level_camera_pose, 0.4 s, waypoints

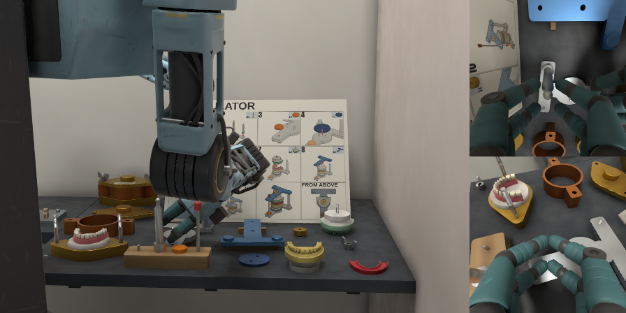R -136 358 1111, -69 66 28, 37 0 93, 0, tips 19 -5 130, 19 8 130, -19 6 129, -19 -7 129. L -84 305 1213, 0 100 0, -3 0 -100, 17, tips 18 17 131, 19 -17 131, -19 -17 131, -19 17 131. Base. Camera 398, 0 19 98, 100 1 0
R466590528431566528537500593000t500500500i500500500m500500500r500500500 L479576553500600500497500400017t500500500i500500500m500500500r500500500 B500500500

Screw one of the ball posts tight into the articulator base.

R466591527431566528537501593000t500502499i500496499m500498499r500504500 L481576549500600500586500448017
